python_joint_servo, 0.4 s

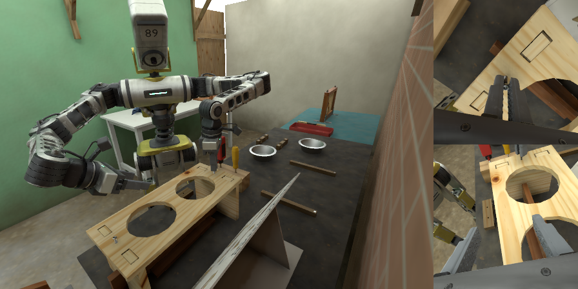R joints 75 29 -69 52 -54 100 -93, 502 -117 243, -42 70 -57, 86 50 -1, 72. L joints 97 37 -102 103 -86 81 -53, 433 135 193, -1 0 -100, 88 -48 -1, 8. Torso joints 465. Base. Camera 1041 -51 561, -87 29 -40, 33 94 -4
right.servo_j([1.309, 0.501, -1.197, 0.916, -0.944, 1.738, -1.621])
right.gripper.move(0.072)
left.servo_j([1.696, 0.644, -1.785, 1.802, -1.496, 1.419, -0.929])
left.gripper.move(0.008)
torso.move(0.465)
base.move(0.000, 0.000, 0.000)

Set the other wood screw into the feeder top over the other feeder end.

right.servo_j([1.310, 0.502, -1.196, 0.917, -0.944, 1.738, -1.619])
left.servo_j([1.695, 0.638, -1.816, 1.800, -1.503, 1.389, -0.928])
left.gripper.move(0.022)
torso.move(0.464)
